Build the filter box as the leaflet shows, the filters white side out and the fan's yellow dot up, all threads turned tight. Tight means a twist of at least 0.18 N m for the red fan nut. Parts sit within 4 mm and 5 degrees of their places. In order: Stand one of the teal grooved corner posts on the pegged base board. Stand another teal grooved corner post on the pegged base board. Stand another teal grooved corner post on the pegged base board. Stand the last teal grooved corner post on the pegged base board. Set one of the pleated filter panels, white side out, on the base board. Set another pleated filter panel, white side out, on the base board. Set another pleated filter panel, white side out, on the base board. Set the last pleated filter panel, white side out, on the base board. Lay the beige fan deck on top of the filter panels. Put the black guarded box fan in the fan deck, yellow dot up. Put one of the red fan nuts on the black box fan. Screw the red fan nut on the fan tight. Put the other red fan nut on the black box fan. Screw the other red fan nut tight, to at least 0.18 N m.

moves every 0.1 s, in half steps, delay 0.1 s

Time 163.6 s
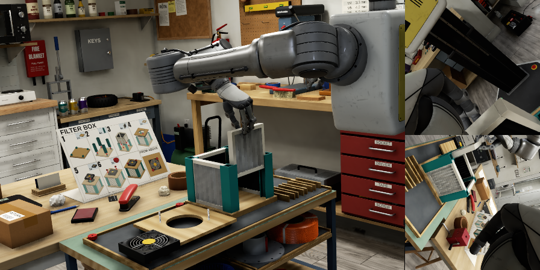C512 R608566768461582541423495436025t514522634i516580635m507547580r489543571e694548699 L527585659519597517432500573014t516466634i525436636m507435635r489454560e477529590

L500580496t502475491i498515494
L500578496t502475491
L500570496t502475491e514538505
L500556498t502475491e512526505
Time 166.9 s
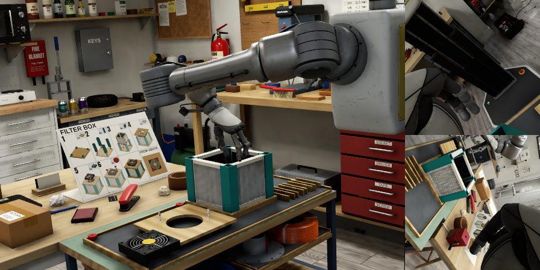C512 R608566768461582541423495436025t514522634i516580635m507547580r489543571e694548699 L514599643513598514433499574055t513485634i526414636m507414636r489457571e470533574

L434536412491500509500e481502440
L437546416491502509500e485506440
L443556420491502509500
L446568429491500509500
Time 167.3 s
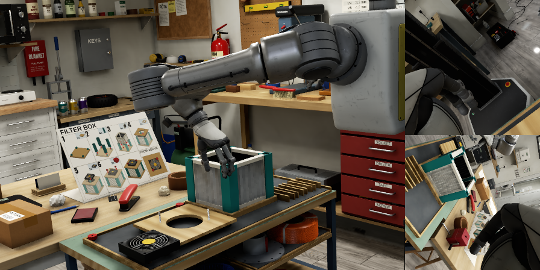C512 R608566768461582541423495436025t514522634i516580635m507547580r489543571e694548699 L500607625508599508433499574071t511493634i526405636m507405636r489457571e467534560

L455580440491500509500
L468586455491500509500
L481578470493502507500
L490560483495502506500
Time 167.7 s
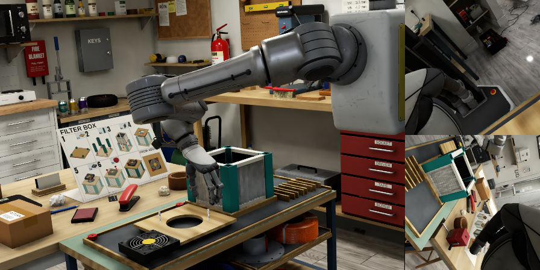C512 R608566768461582541423495436025t514522634i516580635m507547580r489543571e694548699 L492622615503600502433500574071t511493634i526405636m507405636r489457571e467540556

L495534491
L500514496
L500502498
hold
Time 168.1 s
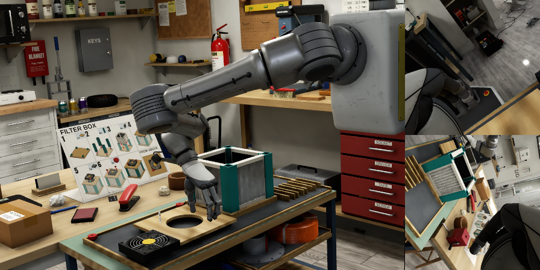C512 R608566768461582541423495436025t514522634i516580635m507547580r489543571e694548699 L491631613500600500434500575071t511493634i526405636m507405636r489457571e469545557

hold
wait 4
L500508498500500502500
L500520498e505508512
L500534498e507514511
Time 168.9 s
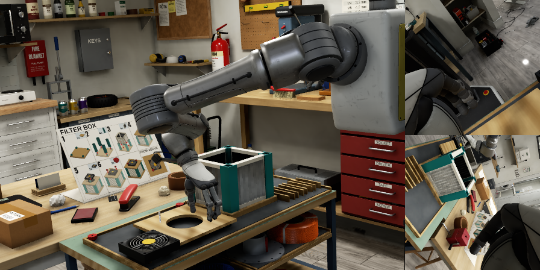C512 R608566768461582541423495436025t514522634i516580635m507547580r489543571e694548699 L491632613499600500434500575071t511493634i526405636m507405636r489457571e469545557

L500540498500498500500
L500540496
L500532496
L500520498
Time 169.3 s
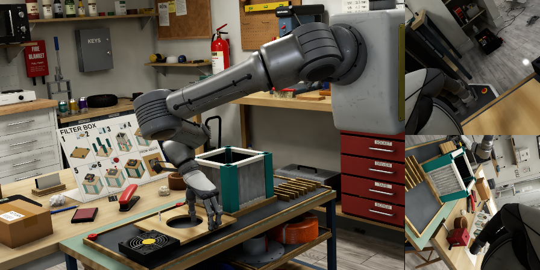C512 R608566768461582541423495436025t514522634i516580635m507547580r489543571e694548699 L490640613500600499433500574071t511493634i526405636m507405636r489457571e471550559

L500512498
hold
hold
Lt500499500i500501500m500502500
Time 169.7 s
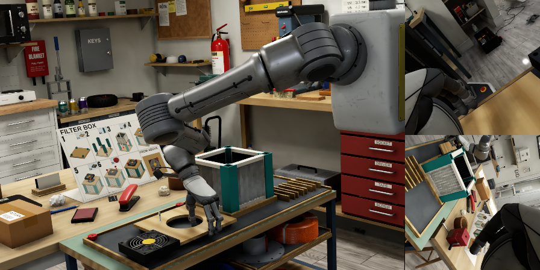C512 R608566768461582541423495436025t514522634i516580635m507547580r489543571e694548699 L491642613499600500433500574071t511493634i526405636m507405636r489457571e471551559

Lt501496500i500504500m500505500
Lm500505500
Lt501496500i500504500m500505500
Lt501496500i500505500m500505500
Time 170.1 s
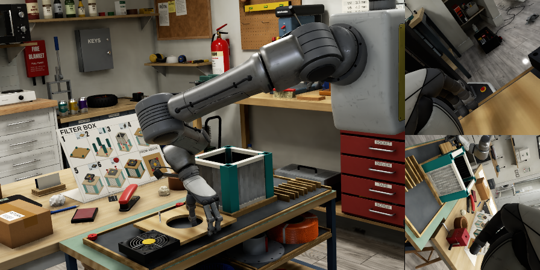C512 R608566768461582541423495436025t514522634i516580635m507547580r489543571e694548699 L490642613499600500433500574063t512489634i526409636m507411636r489457571e471551559

Lt501496500m500505500
Lt501496500i500505500m500505500
Lt501496500i500505500m500501500
L500500498t501496500i500505500
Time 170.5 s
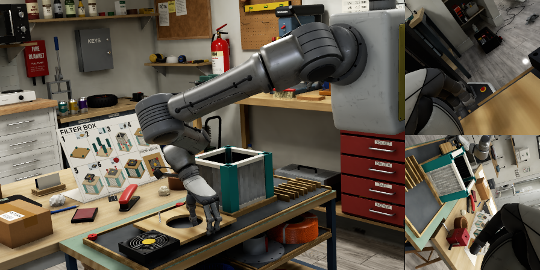C512 R608566768461582541423495436025t514522634i516580635m507547580r489543571e694548699 L491642613499600500433500574053t513485634i526415636m507415636r489457571e471551559

Lt500501500i500501500m500501500
Lt501488498i499506499m500507498r500500499
Lt502476496i499512498m499513497r500500497
Lt503467492i498516497m499516495
Lt502468492r500500497
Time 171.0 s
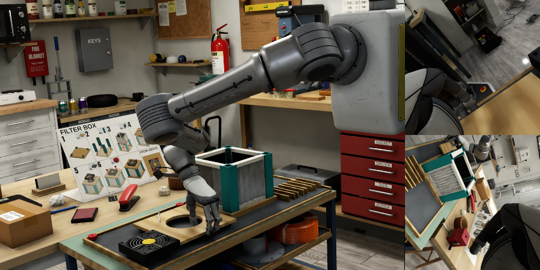C512 R608566768461582541423495436025t514522634i516580635m507547580r489543571e694548699 L490643613499600500433500574049t513482634i526417635m507417635r489457569e471551559

Lt503467491i498518496m500517495r500500497
L500494496t502467491r500500497
L500486496t502467491r500499497
L500472498t502467491r500499497
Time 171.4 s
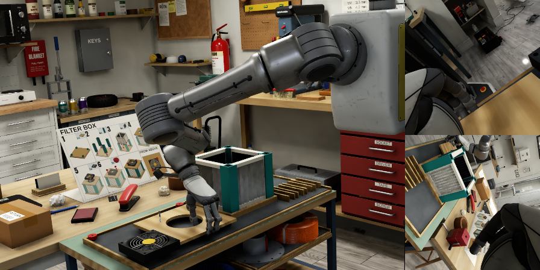C512 R608566768461582541423495436025t514522634i516580635m507547580r489543571e694548699 L491642613499600499433500574048t513482634i525418635m507417635r489456565e471550559

L500458498t502467491r500499497
L500446498t502466491i499517497r500499497
L500440498t502466491
L500450498t502466491r500499499
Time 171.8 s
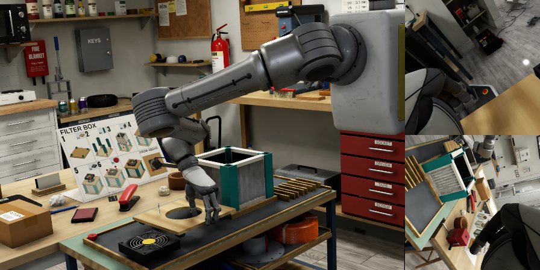C512 R608566768461582541423495436025t514522634i516580635m507547580r489543571e694548699 L491632613499600499433500574048t513482634i526418635m507418635r489455561e469545557

L500464498t502466491r500498499
L500480498t502466491
Lt502466491
Lt502466491
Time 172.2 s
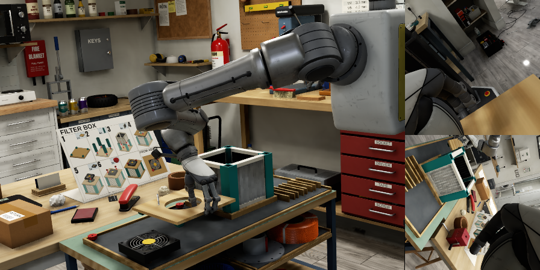C512 R608566768461582541423495436025t514522634i516580635m507547580r489543571e694548699 L491627613500600499433500574048t513482634i526418635m507418635r489453560e468543556

Lt502466491
L500498496502500502500t502466491
Lt502466491
L500490498t502466491
L500476498t502466491e496482504
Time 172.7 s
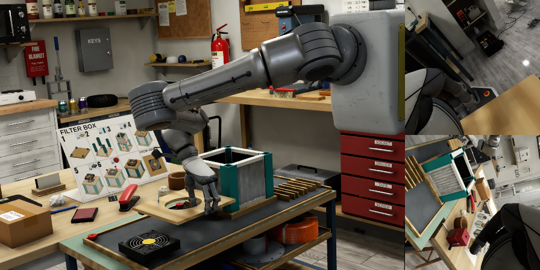C512 R608566768461582541423495436025t514522634i516580635m507547580r489543571e694548699 L491627613499600499433500574048t513482634i526418635m507418635r489453560e468542556

L500452498t502466491
L500428496t502466491
L502412500502496500500t502466491
L505406507502492500500t502466491m499516496
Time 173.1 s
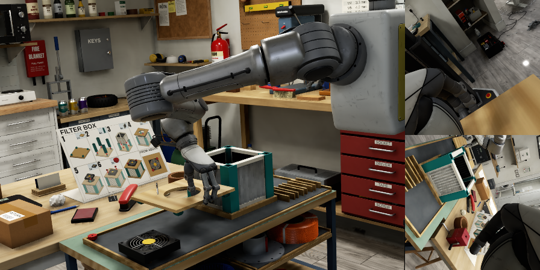C512 R608566768461582541423495436025t514522634i516580635m507547580r489543571e694548699 L491614613499600500432500573048t513482634i526418635m507418635r489453560e466535554

L512414519502484500500t502466491
L519428534502474502500t502466491
L526448549502466500500t502466491e501478528
L531462559502462500500t502466491e505486539
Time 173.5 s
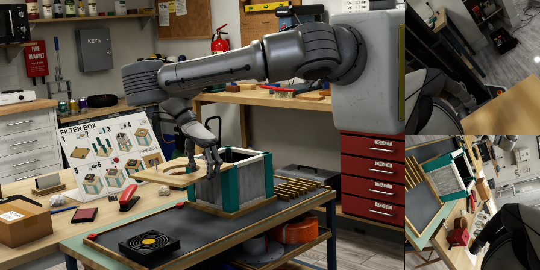C512 R608566768461582541423495436025t514522634i516580635m507547580r489543571e694548699 L494599620499600500421499561048t513482634i526418635m507418635r489453560e465527556

L534474563502462500500t502466491e507498539
L534480565502462502500t502466491e508502541
L534484567502460502500t502466491e509502539
L536486568502460500500t502466491e510502541
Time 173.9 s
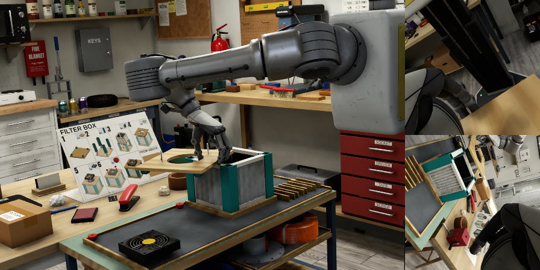C512 R608566768461582541423496436025t514522634i516580635m507547580r489543571e694548699 L502595634498600499407499537048t513482634i526418635m507418635r489453560e467527564

L536488568502460500500t502466491e510502539
L538490570504462502500t502466491
L536492570504462502500t502466491
L536492570502460502500t502466491
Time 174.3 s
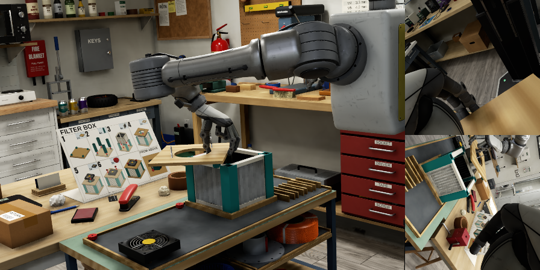C512 R608566768461582541423496436025t514522634i516580635m507547580r489543571e695548699 L509594649498600499401498510048t513482634i526418635m507418635r489453560e469527572

L536494570502460502500t502466491
L536496570504460502500t502466491e516498544
L536496568504462502500t502466491
L536498568502462502500t502466491
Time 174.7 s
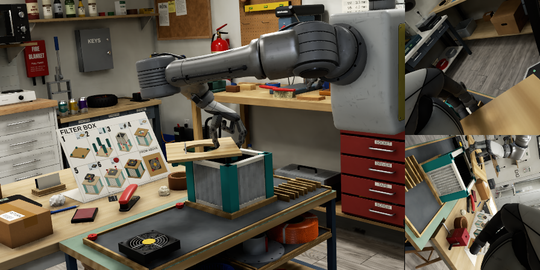C512 R608566768461582541423496436025t514522634i516580635m507547580r489543571e695548699 L517593664498600498402498482048t513482634i526418635m507418635r489453560e472527580

L536500568502460502500t502466491
L536502570502460502500t502466491
L536502570502462502500t502466491e526498549
L536504570502462502500t502466491e528498549
